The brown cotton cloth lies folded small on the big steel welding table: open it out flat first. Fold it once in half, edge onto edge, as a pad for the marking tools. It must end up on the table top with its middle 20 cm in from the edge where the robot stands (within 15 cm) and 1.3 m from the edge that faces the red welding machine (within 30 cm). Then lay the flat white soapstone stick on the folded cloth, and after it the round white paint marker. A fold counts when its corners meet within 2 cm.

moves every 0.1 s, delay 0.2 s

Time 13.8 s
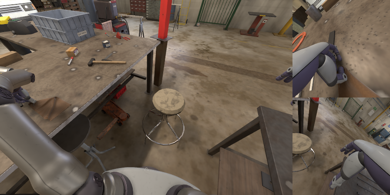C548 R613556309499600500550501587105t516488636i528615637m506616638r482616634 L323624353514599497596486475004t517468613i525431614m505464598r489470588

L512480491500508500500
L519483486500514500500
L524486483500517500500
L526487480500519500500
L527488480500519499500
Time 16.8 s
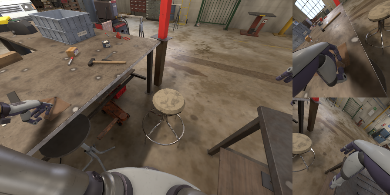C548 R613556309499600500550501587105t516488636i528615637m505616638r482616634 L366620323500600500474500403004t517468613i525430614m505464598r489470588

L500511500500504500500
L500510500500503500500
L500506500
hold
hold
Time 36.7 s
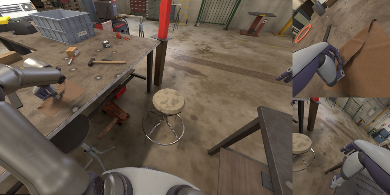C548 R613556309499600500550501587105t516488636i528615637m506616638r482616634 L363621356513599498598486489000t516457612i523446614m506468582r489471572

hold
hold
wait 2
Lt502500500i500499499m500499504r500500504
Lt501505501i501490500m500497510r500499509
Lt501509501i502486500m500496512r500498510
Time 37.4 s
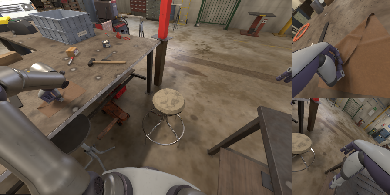C548 R613556309499600500550501587105t516488636i528615637m505616638r482616634 L364625356514599498598486489000t516457612i523446614m505468582r489471572

Lt501509501i501486500m500496510r500498510
Lt501506502i501492500m500498507r500499508
Lt500502500i500497500
Lt500501499
Lm500500501
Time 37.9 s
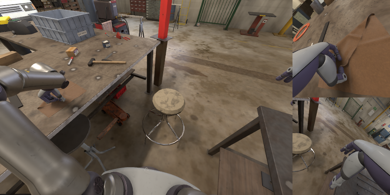C548 R613556309499600500550501587105t516488636i528615637m506616638r482616634 L364625356514599498598486489004t517467614i525430614m506464597r489469587

hold
L500498500
L500489500
L499481503500501500500
L496482513501505502500
L492487524502510503500
L489493534503514505500
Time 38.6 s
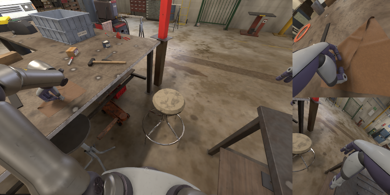C548 R613556309499600500550501587105t516488636i528615637m506616638r482616634 L364621356514599498598486488005t517468613i525430614m506464598r489469588

L486498541503517506500
L485500545503518506500
L485499546504518506500
L485499546504518507500
L485499545504518507500
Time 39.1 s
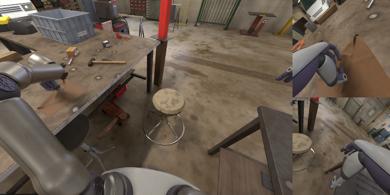C548 R613556309499600500550501587105t516488636i528615637m505616638r482616634 L358618375505600500593495462005t517468613i525430614m506464598r489469588

L484499546504518507500
L484499545505517506500
L486500542504516506500
L489499534503514505500
L494499521502508503500
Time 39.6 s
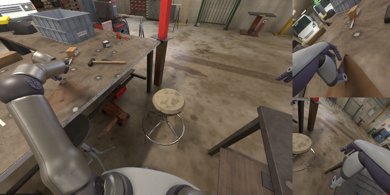C548 R613556309499600500550501587105t516488636i528615637m505616638r482616634 L349617399495600506575508434005t517468613i525430614m506464598r489469588

hold
hold
L499500500501500500500
hold
hold
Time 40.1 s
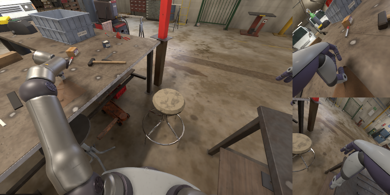C548 R613556309499600500550501587105t516488636i528615637m505616638r482616634 L346617409491599510565513426005t517468613i525430614m505464598r489469588

L496510504
L491519507499500500500
L492520506
L495513503
L498510502
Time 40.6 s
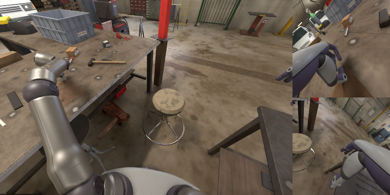C548 R613556309499600500550501587105t516488636i528615637m505616638r482616634 L344621410491599510565513425005t517468613i525430614m506464598r489469588

L499509501
L500505500
hold
hold
hold
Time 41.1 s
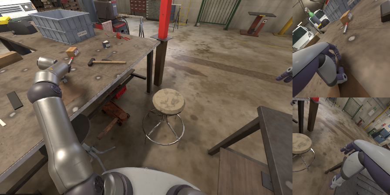C548 R613556309499600500550501587105t516488636i528615637m506616638r482616634 L343626411491599510565513426005t517468613i525430614m506464598r489469588

L500503500
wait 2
L500503500t500495500i500505500
L501503499
L501503498i500505500
L501503498i499505500
L501503498i500505500
L501502498t500498500i500505500
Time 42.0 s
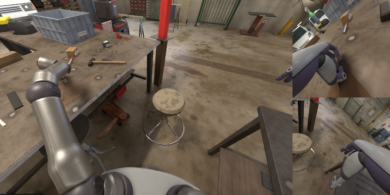C548 R613556309499600500550501587105t516488636i528615637m506616638r482616634 L344626411491599510565513426000t517464613i524435614m506464598r489469588

L501502498t500498500i500505500
L501502497t500497501i500505500
L501501497t500497501i500505500
L501501498t500496500i500505499
L501501499i500504499
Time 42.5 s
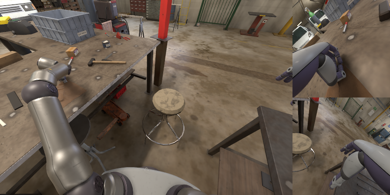C548 R613556309499600500550501587105t516488636i528615637m505616638r482616634 L344626409491599510565513426000t517460613i524443614m505464598r489469588

Lt500496499
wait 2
Lt501496499i500503498
L501496499
L504487498
L508477496500498500500t500496499
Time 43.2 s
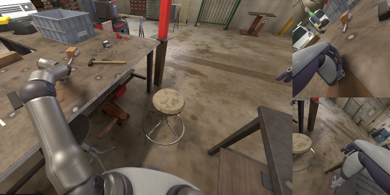C548 R613556309499600500550501587105t516488636i528615637m505616638r482616634 L345626409491599510565513426000t517457614i523445615m505464598r489469588

L511470493500494500500t500500498i500502498
L512470492500491500500t501498497i500504497m500501496r500501496
L511474493500490500500m500502495r500502495
L508484495500492500500m500502495r500501495
L504492497500496500500m500502495r500501495
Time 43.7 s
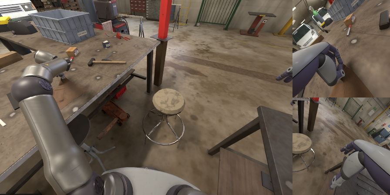C548 R613556309499600500550501587105t516488636i528615637m505616638r482616634 L349614406490599509571513431000t517457613i523446614m506464597r489470587

Lm500502495r500501495
Lm500502495r500501495
Lm500501495r500501495
Lm500501495r500501495
Lm500501496r500500496
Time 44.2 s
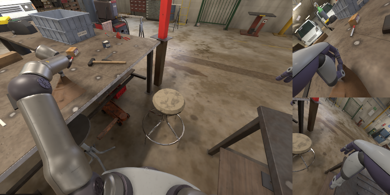C548 R613556309499600500550501587105t516488636i528615637m506616638r482616634 L351610404490599509576513436000t517457613i523447614m506467589r489472579

L501499499500499500500m500500496r500499497
L508492496500494499500r500499498
L515483491500488499500
L520479488500484500500
L521481486500483500500
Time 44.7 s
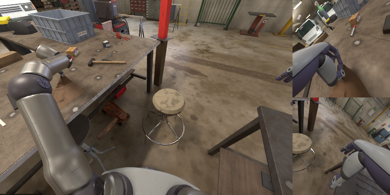C548 R613556309499600500550501587105t516488636i528615637m506616638r482616634 L352609404490599508578513439000t517457613i523447614m505468582r489472573

L523485486499483500500
L524488485499483500500
L525493485499482500500
L526496484500482500500
L526503485499483500500
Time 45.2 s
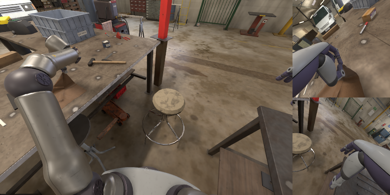C548 R613556309499600500550501587105t516488636i528615637m506616638r482616634 L364600396488599505593513466000t517457613i523447614m505468582r489471572

L525506485499483500500
L524511486499483499500
L524514485499482499500
L523518486499482499500
L521521487499483500500
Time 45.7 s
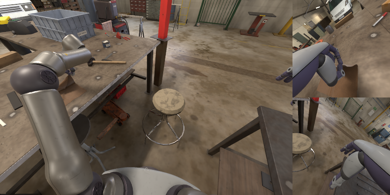C548 R613556309499600500550501587105t516488636i528615637m506616638r482616634 L376600388487599502599513494000t517457613i523447614m506468582r489471572

L519525489499486500500
L517527490500489499500
L515529491500492499500
L512529493
L510526494499498500500
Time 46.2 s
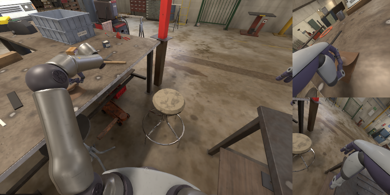C548 R613556309499600500550501587105t516488636i528615637m505616638r482616634 L388613381488599498596512526000t517457613i523447614m506468582r489471572

L507519496
L504511498
hold
hold
hold
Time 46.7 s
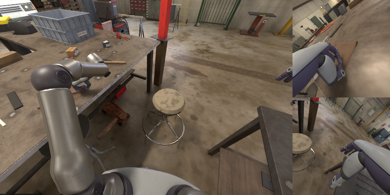C548 R613556309499600500550501587105t516488636i528615637m506616638r482616634 L393624378488599496595513530000t517457613i523447614m505468582r489471572

L501500500
L503501501
L504502501
L504502501
hold
hold
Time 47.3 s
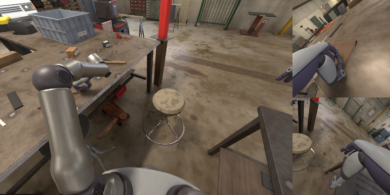C548 R613556309499600500550501587105t516488636i528615637m506616638r482616634 L394625378488599496595512530000t517457613i523447614m505468582r489471572

hold
Li500501498m500500501r500500501
Lt500502500i500495500m500499507r500500507
Lt500506501i501488501m500498513r500499513
Lt499508501i501487501m500497513r500499513
Lt500506501m500497510r500498509
L501500500t500503500
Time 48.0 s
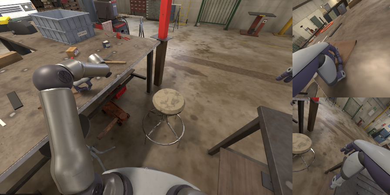C548 R613556309499600500550501587105t516488636i528615637m505616638r482616634 L395625378488599496595512530000t517461613i524438614m505467592r489471582

hold
hold
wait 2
L499495500
L499485500
L496480496500502499500
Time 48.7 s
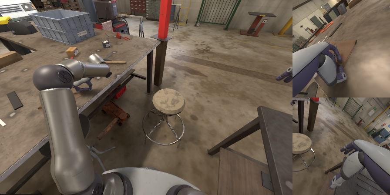C548 R613556309499600500550501587105t516488636i528615637m506616638r482616634 L395625378488599496595512530001t517465613i525432614m505464599r489470588

L489484489500506498500
L479490481501510498500
L471495474501514497500
L466498469500517497500
L464499467500518496500
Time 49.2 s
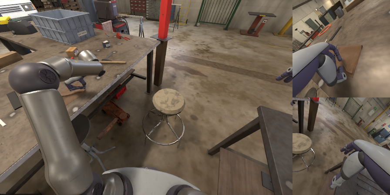C548 R613556309499600500550501587105t516488636i528615637m506616638r482616634 L388618373490600498598510519001t517465613i525432614m506464599r489470588

L467499469500516496500
L471498473501514497500
L481499482501510498500
L491500491
hold
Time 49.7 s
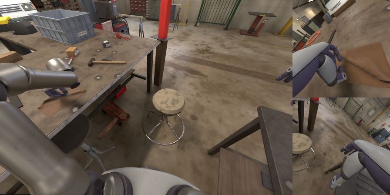C548 R613556309499600500550501587105t516488636i528615637m505616638r482616634 L372617357496600501599504490001t517465613i525432614m505464599r489469588

hold
hold
L498509501500501500500
L496518502
L497518502500501500500
L498513500
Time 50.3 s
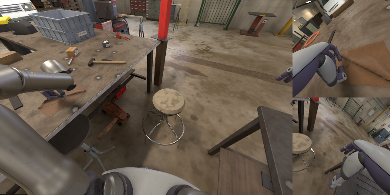C548 R613556309499600500550501587105t516488636i528615637m506616638r482616634 L370618356497600501599503488001t517465613i525432614m506464599r489469588

L499509500
L500508500
hold
L500502500
hold
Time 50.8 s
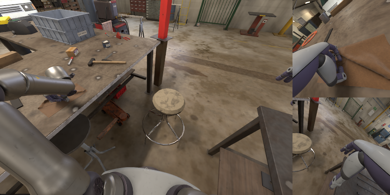C548 R613556309499600500550501587105t516488636i528615637m505616638r482616634 L369625356497600501599503487001t517465613i525432614m506464599r489469588

hold
L499500500t500495500i499505500
L498500501
L498500501i499505500
L498500501i499505500
L498500500t500499500i499505500
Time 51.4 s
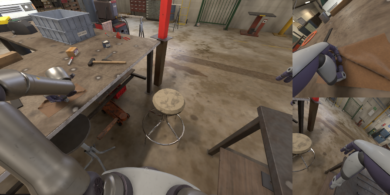C548 R613556309499600500550501587105t516488636i528615637m506616638r482616634 L369626357497600501599503487000t517461613i524436614m505464599r489469588

L498500501t500498500i499505500
L498500501t500497500i499505500
L498500501t500496500i499505499
L498499501i499505498
L498500501t501496499
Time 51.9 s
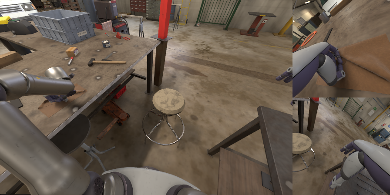C548 R613556309499600500550501587105t516488636i528615637m505616638r482616634 L368626357497600501599503487000t517458614i523444615m506464599r489469588

L498500500
Lt501496499
hold
hold
L500495499500501499500t501496498
L499490499499502498500
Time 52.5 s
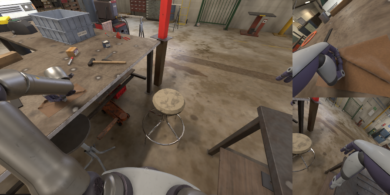C548 R613556309499600500550501587105t516488636i528615637m506616638r482616634 L367626357497600501599503487000t517457614i523445615m506464599r489469588

L498486497499503496500t501499498i500502498m500500499
L497485496499504495500t501497497i500504497m500501496r500501496
L496483494499506495500m500502495r500502495
L496483494499507495500m500502495r500501495
L498489495m500502495r500501495
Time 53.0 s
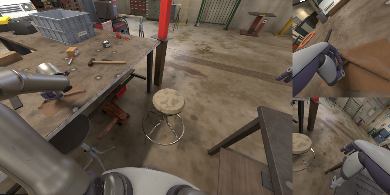C548 R613556309499600500550501587105t516488636i528615637m506616638r482616634 L366620356502600500598498483000t517457614i523446614m505464597r489470587

L499496498500501499500m500502495r500501495
Lm500502495r500501495
Lm500501495r500501495
L500500499500501499500m500501495r500501495
L498496493499506497500m500500496r500500496
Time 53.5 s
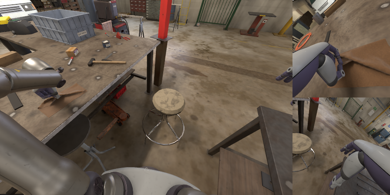C548 R613556309499600500550501587105t516488636i528615637m506616638r482616634 L365616354507600499597493476000t517457613i523446614m506468589r489472579

L497491487498511495500m500500496r500499497
L497491483498514494500r500499498
L498495482498516495500
L499498482498517497500
L499501482498517498500
